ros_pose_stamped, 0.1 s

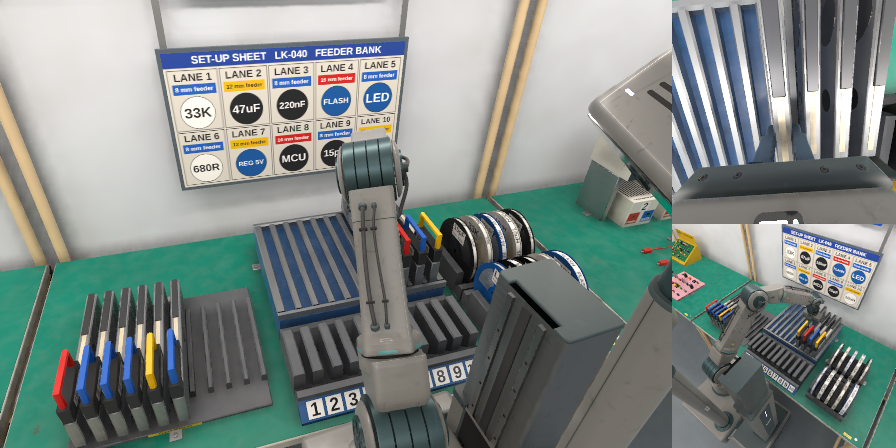R -143 -569 121, -1 -7 -100, -100 5 0, 22. Base. Camera 283 298 827, -30 -76 -58, -94 35 3
pose: {position: {x: -0.1434, y: -0.5694, z: 0.1213}, orientation: {x: 0.687, y: -0.726, z: 0.022, w: 0.025}}
gripper: {position: 0.0219}
base: {forward: 0.0000, left: 0.0000, turn_left: 0.000}

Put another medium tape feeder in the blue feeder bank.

pose: {position: {x: -0.1438, y: -0.5656, z: 0.1111}, orientation: {x: 0.687, y: -0.726, z: 0.018, w: 0.021}}
gripper: {position: 0.0000}
